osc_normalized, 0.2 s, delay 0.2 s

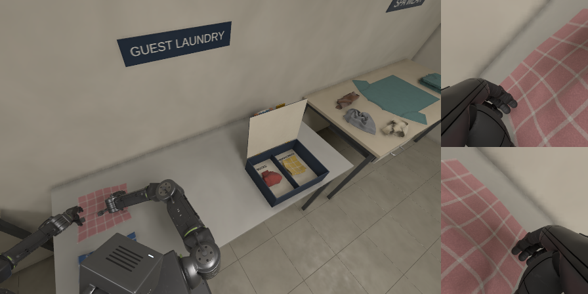R 599 65 41, 1 0 -100, 100 0 1, 64, tips 13 1 105, 18 77 105, 3 77 105, -10 77 103, -23 78 91. L 607 261 43, 1 0 -100, -100 7 -1, 64, tips 13 -1 105, 18 -77 105, 3 -78 105, -10 -77 102, -23 -79 90. Base. Camera -49 -157 1116, 54 -33 -77, -47 -88 5

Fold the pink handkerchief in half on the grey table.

[0.043, 0.021, -0.019, -0.003, 0.015, 0.014, -0.32, 0.000, 0.007, 0.000, 0.000, -0.007, 0.000, 0.000, -0.014, 0.003, 0.000, 0.000, 0.000, 0.000, 0.000, 0.000, 0.058, -0.006, -0.017, 0.000, 0.005, -0.064, -0.34, 0.000, -0.008, 0.000, 0.000, 0.012, -0.002, 0.000, 0.004, 0.000, 0.000, 0.000, 0.000, 0.000, 0.000, 0.000, 0.000, 0.000, 0.000]
